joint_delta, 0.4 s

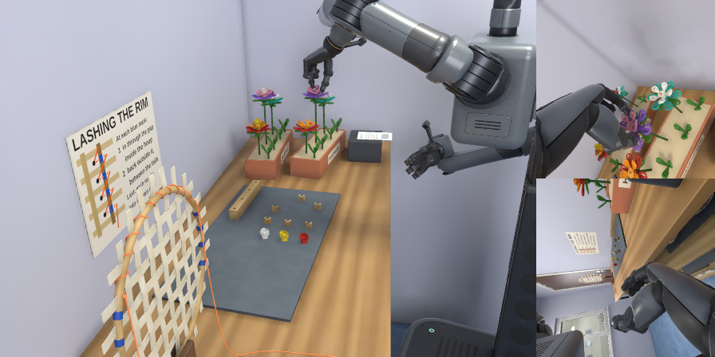R joints -43 15 -10 111 -75 83 -160, 218 -57 941, -34 83 44, 64 55 -53, 50, tips 17 13 124, 27 79 125, 6 80 125, -16 80 121. L joints 116 35 -96 82 -96 60 -125, 581 -100 1119, 9 12 -99, -94 33 -4, 20, tips 17 -21 123, 26 -72 125, 6 -44 70, -13 -41 62. Torso joints 682. Base. Camera -25 1328 1491, 45 -79 -41, -88 -47 -5

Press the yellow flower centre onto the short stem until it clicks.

R500500500500500500500501t500499500i500500500m500500500r500500500 L506505507495510509487507t500505500i501496500m500500505r500500505
